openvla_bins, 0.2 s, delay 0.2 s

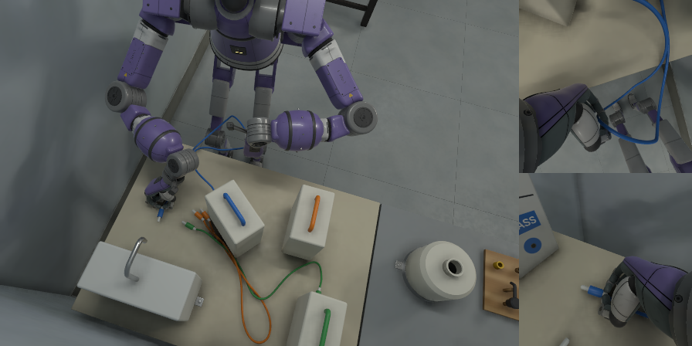R -313 116 1090, 5 76 65, -97 -11 20, 0, tips 17 36 106, 19 55 108, 6 44 66, -10 41 59. L -36 -127 1159, -6 -52 85, 7 -86 -51, 0, tips 17 -41 107, 19 -50 108, 7 -45 63, -10 -43 55. Base. Camera 1840, 5 -41 -91

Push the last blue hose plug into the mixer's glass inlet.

129 125 121 116 128 131 0 128 128 128 128 128 128 128 128 128 128 128 128 128 128 128 128 128 128 1 128 128 128 128 128 128 128 128 128 128 128 128 128 128 128
